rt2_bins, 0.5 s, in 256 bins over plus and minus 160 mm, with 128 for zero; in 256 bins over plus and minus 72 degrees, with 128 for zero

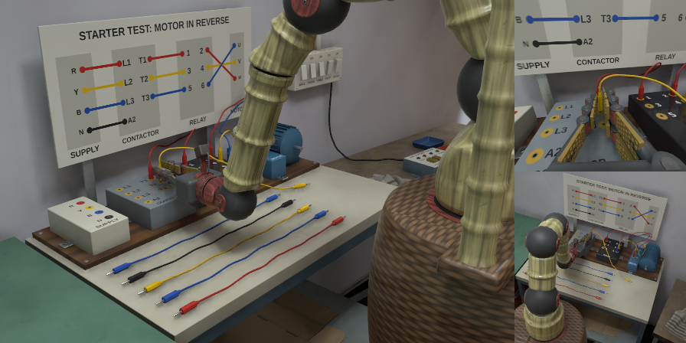R 744 90 100, 99 -13 -6, -13 -99 -1, 11. Base. Camera -239 847 561, 63 -69 -35, -74 -67 -1

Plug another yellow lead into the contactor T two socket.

0 126 128 119 129 131 128 255 128 128 128
